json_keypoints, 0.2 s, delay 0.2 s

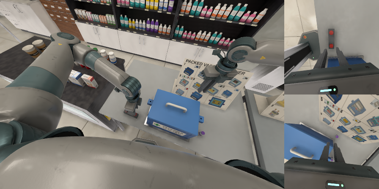R 505 -284 226, 0 1 -100, 16 -99 0, 18. L 355 102 105, -1 -1 -100, 100 -9 -1, 38. Base. Camera 124 12 693, 52 9 -85, 18 -98 0
{"right": {"points": [505.2, -284.6, 346.2, 502.5, -265.2, 226.3, 508.4, -302.9, 226.1]}, "left": {"points": [355.9, 102.9, 224.9, 384.1, 99.7, 104.7, 326.0, 104.8, 105.1]}, "base": [0.0, 0.0, 0.000]}

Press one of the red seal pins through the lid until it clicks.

{"right": {"points": [505.3, -285.1, 346.0, 502.6, -265.7, 226.1, 508.6, -303.3, 225.9]}, "left": {"points": [356.1, 107.0, 200.6, 385.0, 104.2, 80.6, 326.9, 109.3, 80.6]}, "base": [-0.2, 0.1, 0.000]}
